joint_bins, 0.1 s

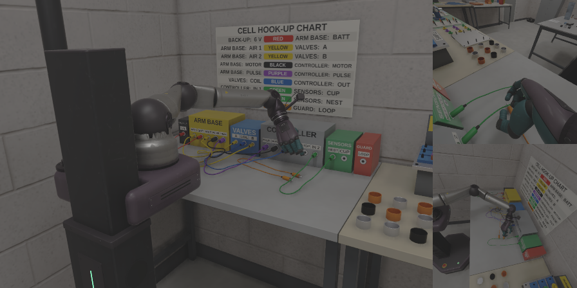R joints -25 89 -82 60 45 78 136, 637 -191 87, 32 -39 -86, -88 -46 -12, 10, tips 17 29 106, 17 65 108, 6 43 74, -10 40 65, -21 39 59. Torso joints 697. Base. Camera -543 -619 509, 79 54 -29, 56 -83 -4

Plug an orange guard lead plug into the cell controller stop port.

135 134 128 115 134 139 149 28 128 128 128 128 128 128 128 128 128 128 129 129 128 128 128 128 128 128 128
